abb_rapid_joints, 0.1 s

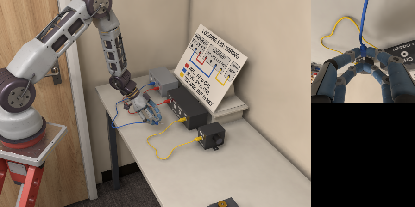R joints 31 52 119 65 -35 -103, 577 -393 98, 4 -63 -78, 100 7 0, 8, tips 18 -11 146, 18 13 146, -18 5 145, -18 -5 145. Torso joints 569. Base. Camera -672 -779 1098, 78 24 -57, 30 -96 0
MoveAbsJ [31.0,52.2,119.1,65.1,-34.7,-102.6], vmax, fine, tool0;
g_MoveTo 7.7;
Set_thumb [18.2,-10.7,146.3];
Set_index [18.4,13.0,146.2];
Set_middle [-18.4,5.0,145.2];
Set_ring [-18.4,-4.8,145.4];
Set_torso [568.7];
Set_base [0.0,0.0,0.0];

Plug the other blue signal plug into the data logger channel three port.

MoveAbsJ [32.1,52.2,118.2,49.7,-32.3,-100.8], vmax, fine, tool0;
g_MoveTo 0.0;
Set_thumb [18.2,9.7,135.8];
Set_index [18.4,-15.2,130.4];
Set_middle [-18.4,-20.0,129.1];
Set_ring [-18.4,20.4,129.3];
